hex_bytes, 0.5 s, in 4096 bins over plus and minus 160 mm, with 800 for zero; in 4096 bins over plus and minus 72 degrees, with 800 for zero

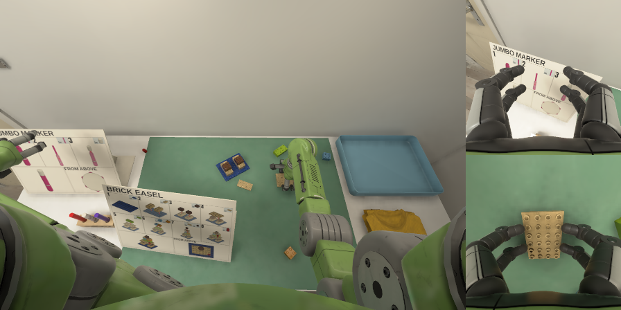R 235 860 371, -1 100 0, -2 0 100, 53, tips 18 -35 135, 18 34 135, -18 35 135, -18 -35 135. L -619 517 338, -28 57 77, 94 0 34, 62, tips 18 39 147, 18 -39 147, -18 -39 147, -18 39 147. Base. Head 0 60. Camera 873, 0 87 50, 100 0 0

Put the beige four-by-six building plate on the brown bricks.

80080184F800800800B248008397E18007A57E58007A57E580085A7E5800800800800800800823800800800800800800800800800800800800800800800800800
